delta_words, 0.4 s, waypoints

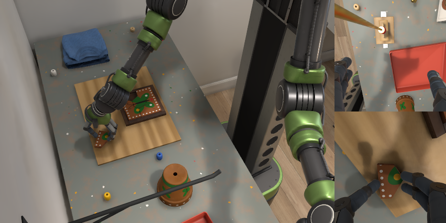R -238 1128 809, 0 100 -1, 100 0 -9, 35, tips 0 -26 145, 12 26 146, -12 26 147. L 243 906 268, -2 100 0, -98 -2 -22, 126, tips 0 75 145, 12 -74 147, -12 -74 147. Base. Camera 1164, 0 77 63, 100 0 0

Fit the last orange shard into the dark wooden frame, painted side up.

R down 4 near 1 tipaway 0 close 12t500506500i500494501m500494501 L right 0 B500500500
